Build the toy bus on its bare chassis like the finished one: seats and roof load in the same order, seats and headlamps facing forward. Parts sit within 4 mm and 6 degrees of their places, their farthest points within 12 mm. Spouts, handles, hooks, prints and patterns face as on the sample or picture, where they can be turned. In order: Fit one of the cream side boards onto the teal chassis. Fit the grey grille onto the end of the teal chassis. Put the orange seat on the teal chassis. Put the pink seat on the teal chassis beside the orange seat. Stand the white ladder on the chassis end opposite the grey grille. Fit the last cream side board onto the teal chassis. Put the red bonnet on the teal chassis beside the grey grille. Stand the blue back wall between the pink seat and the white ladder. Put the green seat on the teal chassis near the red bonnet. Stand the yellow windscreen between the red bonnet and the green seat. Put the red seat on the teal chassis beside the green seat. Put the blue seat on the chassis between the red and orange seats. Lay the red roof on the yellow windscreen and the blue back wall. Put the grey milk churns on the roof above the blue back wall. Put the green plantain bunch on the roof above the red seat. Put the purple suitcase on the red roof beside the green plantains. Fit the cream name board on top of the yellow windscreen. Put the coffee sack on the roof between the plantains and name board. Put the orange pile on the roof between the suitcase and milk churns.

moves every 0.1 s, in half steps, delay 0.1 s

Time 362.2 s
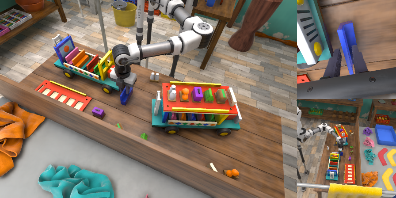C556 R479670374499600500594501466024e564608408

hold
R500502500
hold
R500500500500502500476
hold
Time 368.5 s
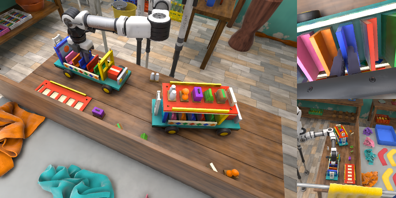C556 R426658415499600500592501461008e515595400

R500514500
R500510502
hold
R500506502
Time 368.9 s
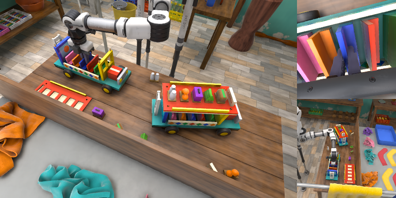C556 R426660415499600500592501461008e515596399

hold
R500506502500502500510
R500504502500502500507
R500500502500500500500
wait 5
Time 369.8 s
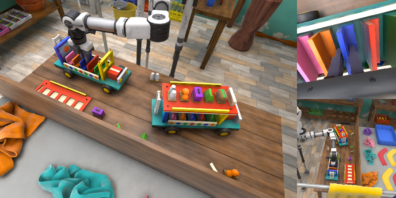C556 R425660416499600500592501461015e515596399

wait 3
R500500498
hold
R502500498
hold
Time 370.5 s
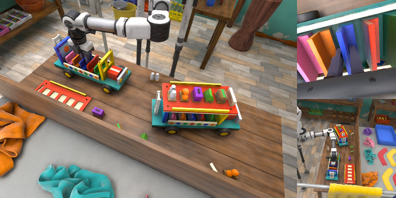C556 R425660415499600500592501461015e515596399

hold
hold
R498482500
R498462496
R493444486
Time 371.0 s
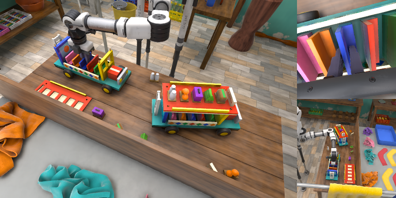C556 R426659415499600500592501461015e516596399

R487438473
R476452455
R467478435500498500540
R457504416500498500540
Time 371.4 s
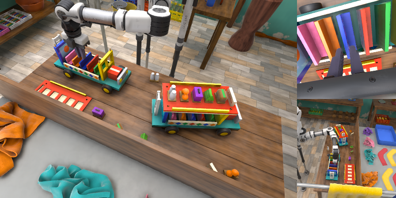C556 R423648410499600500592501461015e514591400

R452522406500498500540
R450534404500500500540
R450540404498500500540
R452544406498498500540
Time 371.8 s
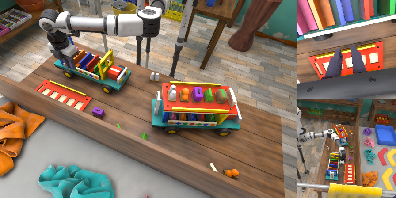C556 R413650391499600501592501462027e504594401

R454542410498498500539
R461538422
R468534441
R478526459
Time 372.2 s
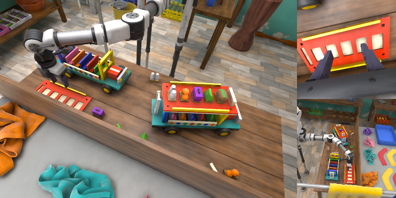C556 R404659373500600501593501462065e488600406

R485518473
R493508486
hold
R500500500
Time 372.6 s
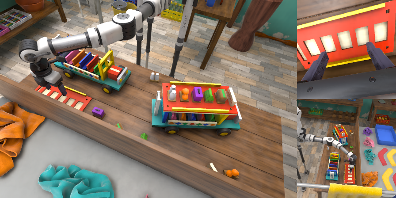C556 R400663366500600501593501462080e480603409

hold
R500504500
R498518500
R498534500
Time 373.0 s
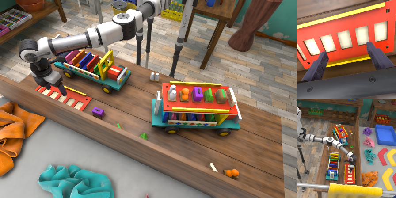C556 R400663366499600500593501462080e481603409

R496550502
R496560502
R496556500500500502500
R498546500
